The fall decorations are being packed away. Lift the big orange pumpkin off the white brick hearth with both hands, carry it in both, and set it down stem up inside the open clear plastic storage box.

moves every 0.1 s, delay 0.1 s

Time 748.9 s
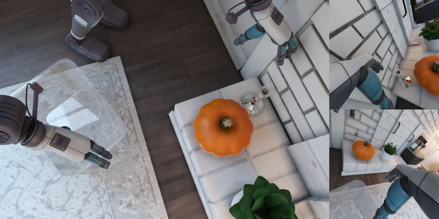C573 R441689276500600500591500458119t521486652i530630654m506630655e329564304 L572676348499600500409499542119t521513652i530370654m506370654e498646461

hold
Rt509505502i500504498m500501500
Rt546532501i502518492m500511498
Rt571569484i504529484m500528494
Rt561599459i506535476m500542485
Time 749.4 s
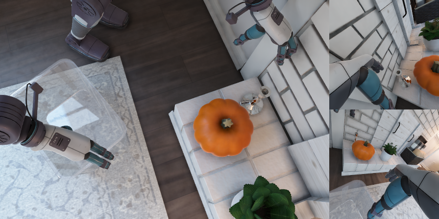C573 R441689276500600500591500458115t553504655i531642648m506638654e329564304 L572676348499600500409499542119t521513652i530370654m506370654e498646461

Rt512605443i506531473m501543476
Rt478575455i504520481m501524484
Rm500512488
Rt488511493i500503496m500506493
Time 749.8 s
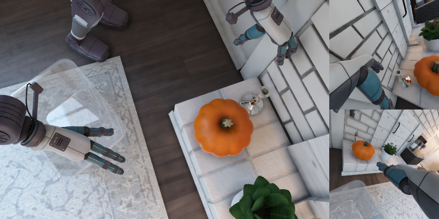C573 R441689276500600500591500458038t583621596i537674624m506684632e329564304 L572676348499600500409499542119t521513652i530370654m506370654e498646461

Rt494504498i500503496
Rt496502500 Le510497506
Le525493514
L500500500e536489519
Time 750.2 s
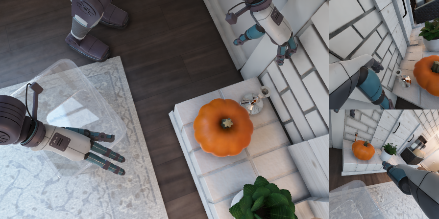C573 R441689276500600500591500458034t573628592i537674624m506689626e329564304 L572675348500600500409500542119t521513652i530370654m506370654e499645462

Le539487519
Rt500500499 Le539484517
Le538482516
Le538481514
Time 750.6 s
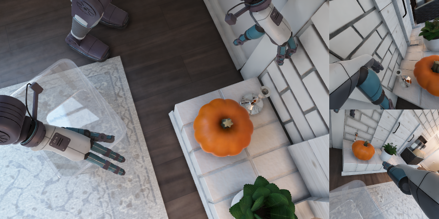C573 R441689276500600500591500458033t572628592i537674624m506689626e329564304 L572676348500600501409500542119t521514652i530370654m506370654e514640470

Le537480512
Le536479510
Le525484507
hold
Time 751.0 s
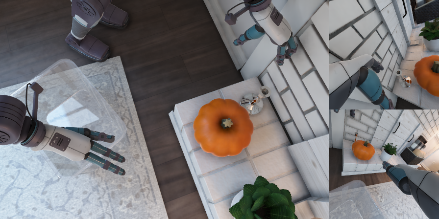C573 R441689276500600500591500458034t573628591i537674624m506689626e329564304 L572675348500600501409500542119t521514652i530370654m506370654e530632474

hold
L500500500
hold
hold
R502498503502503501500 L498501499499500501500
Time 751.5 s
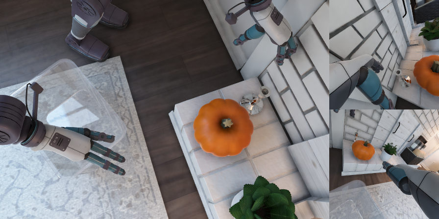C573 R441689276500600500591500458034t573628591i537674624m506689626e329564304 L572676348500600500409499542119t521514652i530370654m506370654e532630475

R504495508505508503500 L494503497499498501500
R508492511508512504500 L490505496499497502500
R512491512510513505500 L486507494498496503500
R515491512511514506500 L484508494498496503500
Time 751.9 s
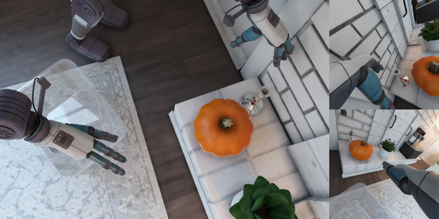C573 R443687280496599509584508447034t573628591i537674624m506689626e329566304 L569677347497600499408498540119t521514652i530370654m506370654e531631474

R519490512511515506500 L482509493498495503500
R521490511510515505500 L481508492498495503500e488507493
R524491510510514505500 L479509491497494504500e487508493
R527492509510514505500 L479510491497494504500
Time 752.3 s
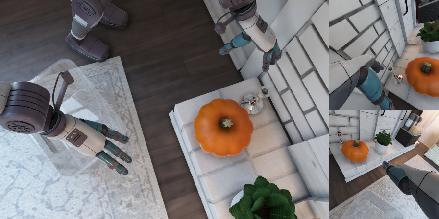C573 R451683286492596526570524432034t573628591i537674624m506689626e334570301 L561681344493600495406495533119t521514652i530370654m506370654e525635471

R530492507510514505500 L478511491497494504500
R532493506511515505500 L478511490497494504500
R534494505511515506500 L478511490497493504500
R537494504510514505500e537515476 L477511490497493505500
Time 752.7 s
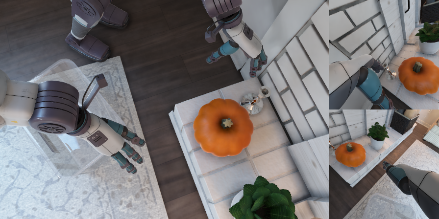C573 R464679290492590543551540424034t573628591i537674624m506689626e344579295 L552685339487599489404490524119t521514652i530370654m506370654e518639468

R539495502510514505500e539512475 L478511491497493505500
R539496501510514505500e539516480 L479510491497494504500
R539497500509513504500e537525490 L480509491497494503500
R540498500509513504500 L480509491497494504500
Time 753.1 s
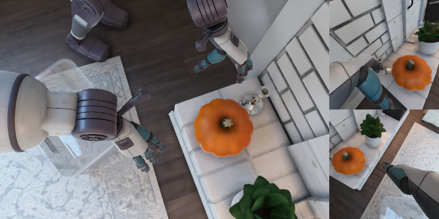C573 R480677291496582557531555423034t573628591i537674624m506689626e360586286 L542689335482597484402485515119t521514652i530370654m506370654e509642464

R544498499509513504500 L481509491497494504500
R547499498510514505500 L481509491497494504500e485504493
R550500497510514505500 L481510491497494504500
R552502496509514505500 L482509492497494504500
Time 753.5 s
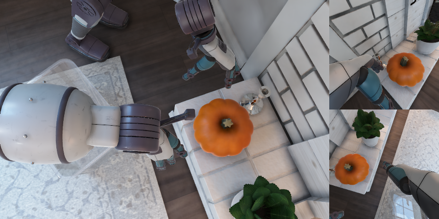C573 R500677291503573569511568428034t573628591i537674624m506689626e378601286 L534693331478595478402479507119t521514652i530370654m506370654e502645461

R553503495509514505500 L483508492497495504500
R553503493509514504500 L485507493498495503500
R553504493509513504500 L487506493498495503500
R551506493508512504500 L487506495498496503500
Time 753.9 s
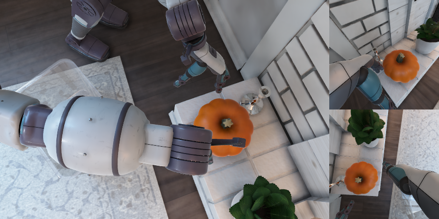C573 R523677289513562577492578438034t573628591i537674624m506689626e402614289 L527696327475593472403474500119t521514652i530370654m506370654e495646458

R548506493507512504500 L490506496498497502500
R542505494506511503500 L493504496498498501500
R535504495504508503500 L494502497499498501500
R528504496503506502500 L496502499
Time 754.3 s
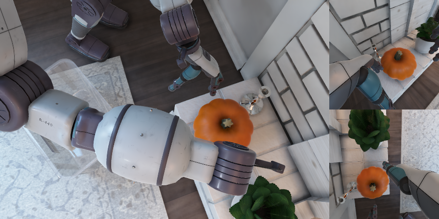C573 R543679287522554581478584450034t573628591i537674624m506689626e424620292 L523699325474591469404472497119t521513652i530370654m506370654e490647457

R516502497501504501500 L498501499500499501500
Le503500501
hold
hold
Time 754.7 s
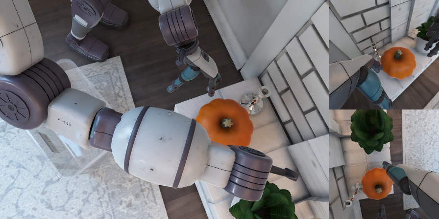C573 R549680286524553581475584453034t573628591i537674624m506689626e433620294 L522699325473591468405470495119t521514652i530370654m506370654e489647456

hold
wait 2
R499501499
hold
hold
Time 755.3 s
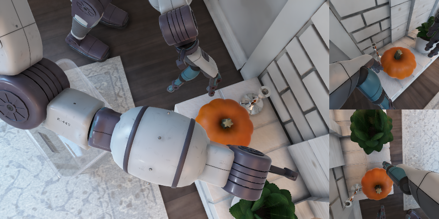C573 R548680286524553581475584452034t573628591i537674624m506689626e433620294 L522699325473591468405471495119t521514652i530370654m506370654e490647456

hold
Le510498503
Le526494505
Le537491505
Le540489504
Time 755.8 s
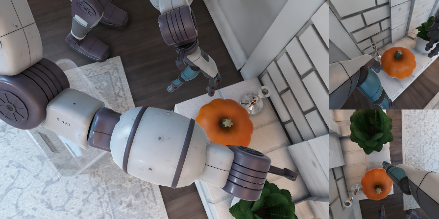C573 R548680286525553581475584452034t573628591i537674624m506689626e433620294 L522699325474591468404471495119t521514652i530370654m506370654e495646457

Le539487502
Le538486501
Le538484499
L500500500500501501500e538483498
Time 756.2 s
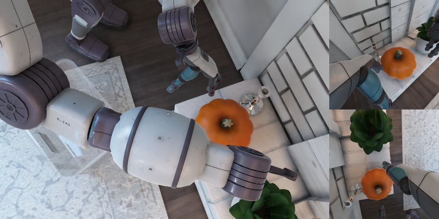C573 R548680286525553581475584452034t573628591i537674624m506689626e433620294 L522699325474591468404471495119t521514652i530370654m506370654e511641458

Le536482496
Le535481495
Le534479493
Le533478491
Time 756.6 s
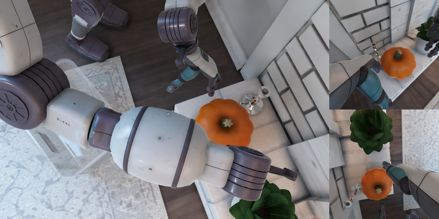C573 R548680286525553581475584452034t573628591i537674624m506689626e433620294 L522699325474591468404471496119t521514652i530370654m506370654e526634456

L500500500e531478490
Le520484493
hold
hold
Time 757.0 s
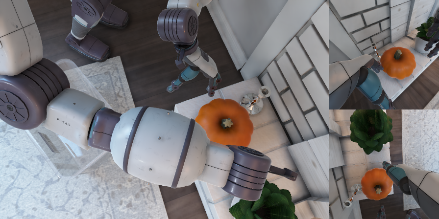C573 R548680286524553581475584452034t573628591i537674624m506689626e433620294 L522699325474591468404471496119t521514652i530370654m506370654e537626453

hold
Lt502499500i500499500
Lt529481503i501488495m500494499
Lt564446493i503477488m500479496
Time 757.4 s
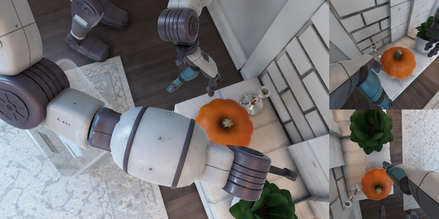C573 R548680286525553581475584452034t573628591i537674624m506689626e433620294 L522699325473591468404471496119t524512652i530370653m506370654e537625453

Lt570412469i506461474m500463488
Lt535394447i506464471m500454477
Lt488410447i505473475m501466478
Li502488488m501481485
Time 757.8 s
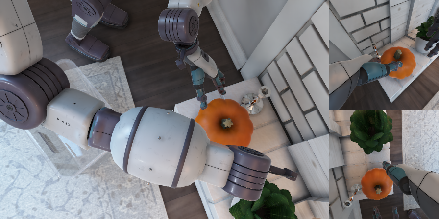C573 R548680286525553581475584452034t573628591i537674624m506689626e433620294 L522699325474591468404471496060t601408612i536331630m506323637e537625452

Lt484482488i501494493m500493493
Lt491494498m500497497
L501499499499499501500t495497500i501497496
L504497496498495503500i501498497
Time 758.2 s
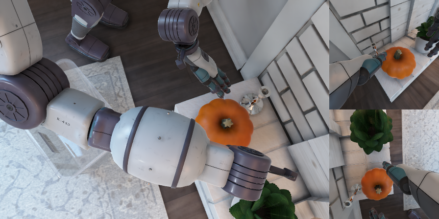C573 R548680286525553581475584452034t573628591i537674624m506689626e433620294 L522699325473591468404471496035t576374593i537325623m506311626e537625452

L506494493496491506500t499499499i501496495
L508491491494488508500t499499499
L510491491493486509500t500500499e495505502
R501500501 L512491490493485509500e495504501
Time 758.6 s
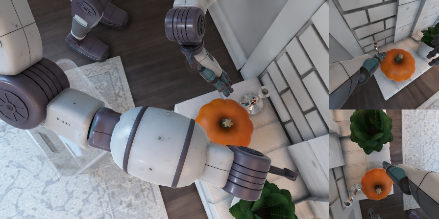C573 R548680286525553581475584452034t573628591i537674624m506689626e433620294 L524696322471587460408463487035t574372592i538323621m506311626e535627453

R501500501500499500500 L513490490493485509500t499500500i500498497e494505501
R501501501 L514491491493485509500e492505502
R500502501500499500500 L515493492493485509500e492506502
R501504501 L516494492493485509500i500498497
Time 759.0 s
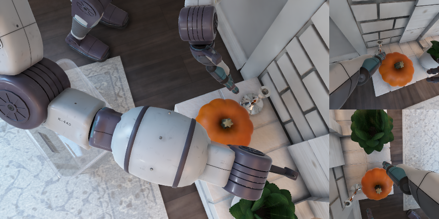C573 R549680286524553581475584452034t573628591i537674624m506689626e433620294 L530691317470577443420447470035t572372592i538323620m506311626e533629454

R501506501500499500500 L516495493493485509500i500498497
R502508501 L516497494493486509500i500498497
R502511502500499500500 L518500495493486509500i500498497
R501514502 L518503496493485509500e491505502
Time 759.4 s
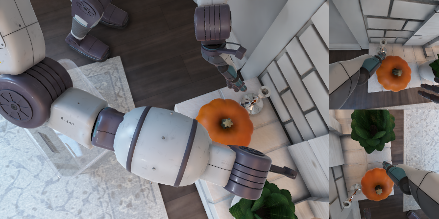C573 R549683287523553582476584452034t573628591i537674624m506689626e434621294 L537689313474566430436434461034t572372592i537324622m506311626e529632455

R501517502500499500500 L518506496493485509500e491505502
R501518502 L519509497493485508500e490506501
R501521502 L517514498494486508500
R501523503 L514519497495489506500
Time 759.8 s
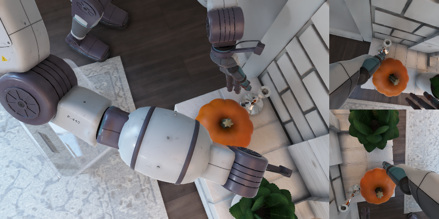C573 R549691288522553582477585452034t573628591i537674624m506689626e436622296 L545692311482556419455422456034t572372592i537325623m506311626e525634456

R502524505500500500500 L508523496496493504500
R503523507501500500500 L502524495497496502500
R503519508502501499500 L498519492497499501500
R503510510502501499500 L496509490497500501500e498500493
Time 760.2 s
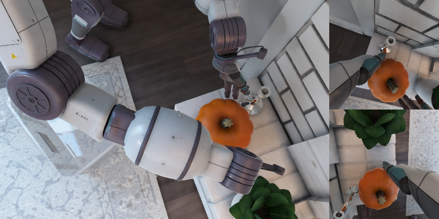C573 R550700290521551583477585453034t573628591i537674624m506689626e439624299 L548701309486550415464417457034t572372592i537325623m506311626e520636454

R503501511503501499500 L496501490497501501500
R504497511503500499500 L496497489497501501500i500498497
R505498513504500498500i501502497 L494498486496501501500i501504504
R506498516505500498500m500499502 L493498484495502501500i501502501
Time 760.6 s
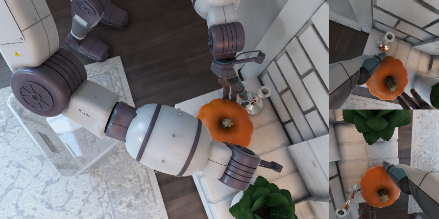C573 R551701293523549584477587456036t573628591i537678619m506690625e440625301 L548702306485548413464416460036t572372592i537321618m506311626e519636452

R506498517505500498500i501496504m500499502 L492497483494503502500i502505505
R505499515i501495505 L493497484i502506505
Ri501495505m500495506 L493497486i502507507m500503504
Ri501494506m500494507 Li502508508
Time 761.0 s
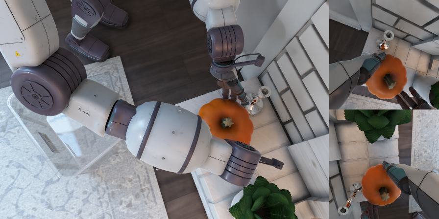C573 R552700295524549584477587456041t573628591i537683613m506694620e439626302 L547702303486548413465416459041t572372592i537316610m507305619e518637450

Ri502493506m500493508 Li501511512m500506507
R503499511i502493507m500493509 L495494490i501513515m500506508
R503492511m500490512 L495488490i501515517m500507509
R502482510506501498500i501490511m499488515e495499497 L494479491494503501500i501516518m500508510e504499504
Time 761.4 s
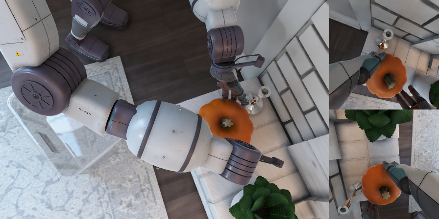C573 R552700296523548584477587456042t573628591i538684610m507697617e439626302 L547702303485547413465415460041t572372592i538316608m507305618e518637449

R496471510505504498500i500488513m499487516 L488467491494506501500i501514518m499509511e509497507
R487465510505507497500i500487515m499486517 L481461492494510501500i500518520m499510512e511495508
R475467512505512497500i499485516m498488515 L471463493495516501500i500516519m499511513e512494508
R467472512506516497500i500487515m498487516 L463468494495520501500i500517520m500512513e513494508
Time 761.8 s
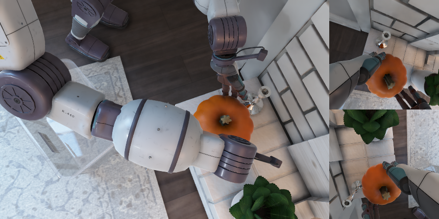C573 R548689296530549582474587458042t573628591i539683611m508696617e431625300 L543691304479547414463415463040t572372592i538316610m506306620e521636452

R462477513506518497500i499487515m498486517 L459473494494522502500i500519521m500512514e513494506
R462480513506518497500i499487516m498485518 L457476494494523503500m500512514e512494504
R463482514507518496500i499486517m498483519 L457477494494523503500i501519521m500513514e511493501
R463484514507519496500i499485517m498482520 L455480495495523503500i501519521m500513514e510494498
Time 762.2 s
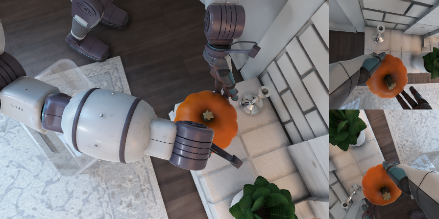C573 R531681296551550570464586465041t573628591i538682612m507696618e406626302 L528683306458548423454415473039t572372592i538318612m506308623e527633455

R464485514506519495500i499484518m498481521 L454480494494523503500i501520522m500514514e508494495
R464486515506518495500m498480521 L451482494494524504500i500521522m501514514e506495493
R464486514506518494500i499484518m498479521e450503538 L451483494495524505500i500520521m501514515e505495490
R465488514506519493500i499483518m498478522 L450485494495524505500i500521521m501514515e503496488
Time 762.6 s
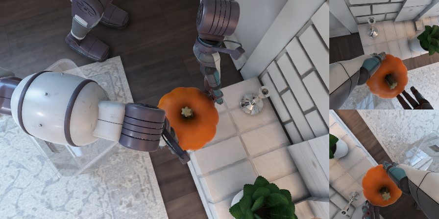C573 R513676297567551554455586475040t573628591i538681614m506694620e382624309 L514677308439548437448416486038t572372592i538318614m506309624e532630455

R465489514506519493500i500484517m499477522 L448486495495524506500i500522522m501515515e501497486
R465490513505519493500i500483518m499475523 L446487494495524506500i500523523m501514514e499498484
R466491513505519492500i500482518m499475523 L444489495495524507500i500524523m501514514e497499482
R467492513504519491500i499482518m499474523 L443491496496524507500i500525524m501515514e495499481
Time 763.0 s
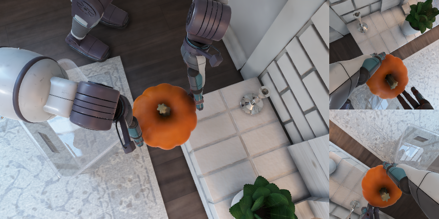C573 R493673298579552533449585488038t573628591i538680617m506692622e361622324 L498674309425550457445416500037t572372592i538319614m506310625e535627450

R467494512504519491500m499474523 L442492496496524508500e493500478
R466495511503520490500i499482517m499474523 L440494497496524508500i500526525m502515514e490501477
R466496510502520490500 L439495498497524509500i500527525e487502475
R466496510502520489500i499481517m499474523 L437495499498524509500i499528526e485502473
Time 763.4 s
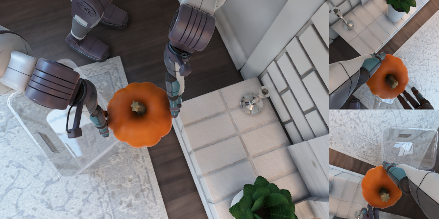C573 R473672300585552511448585502037t573628591i538678618m506691624e344618346 L482673310416550479447417514037t572372592i538319615m506310625e535625441

R466496509501520489500m500473524 L436497499498524509500i499530526m502515515e483502471
R466496508500520489500i499481517 L434497500499524509500i499531527e480502470
R465495507499520489500i499482517 L432496501499525510500e481498467
R464496506499520489500i498481518 L430496503500525510500i499532527m502514514e482496464
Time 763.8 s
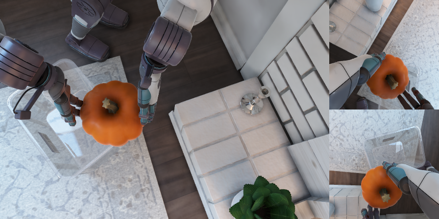C573 R452672303584552487450585516037t573628591i538678618m506691624e333611372 L463673310414550502452417528036t572372592i538320616m506311626e531623430

R463495505498519489500m499472524 L429497503501524510500e476498464
R463496504497519489500m499472525 L428498505502523510500i498533527e469501465
R464495503496518489500m499471525 L429497506502522510500i498534528m502513513
R467495502495516489500e500475552 L432496507502521509500
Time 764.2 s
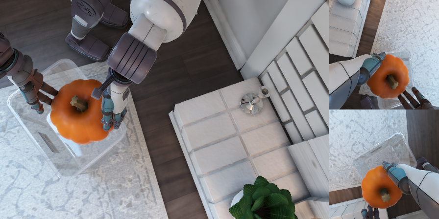C573 R429672305578553466455584529037t573628591i538678618m506691624e328601398 L442673310417550525462416539036t572372592i538320616m506311627e526620415

R472495499495514489500i498480519m499470526e491469532 L437497508503518509500m502513512
R478496497495511489500e490471521 L443498509503516509500
R485495495494508489500i498479519e494478516 L450498510504513509500m502512512e465509488
R494495494494505490500m500470526e495484510 L458497511504510509500m502512511
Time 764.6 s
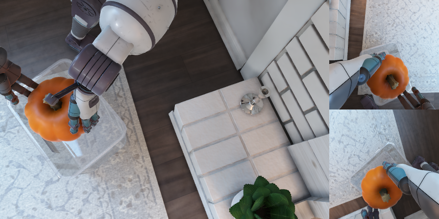C573 R411673308571553453461584537037t573628591i538678619m506691625e324587411 L425672309423551539469417546035t572372592i538320617m506312627e516619404

R505495493494503490500i498479519e498492505 L470497511
Rm500470525e501500504 L479499511m502512511
Lm502511511
R517495490
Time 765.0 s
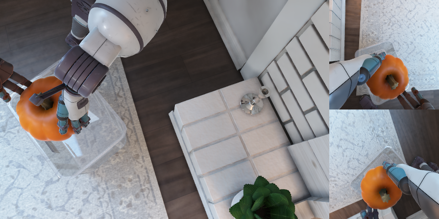C573 R406672308569553451462584539036t573628591i538677619m506690626e321581412 L420672309424551541470417548036t572372592i538320616m506311626e511620402

hold
L482498512
R517497490 L482499512m503511511
R517501491e514517514 L482503512506506509500e487510500
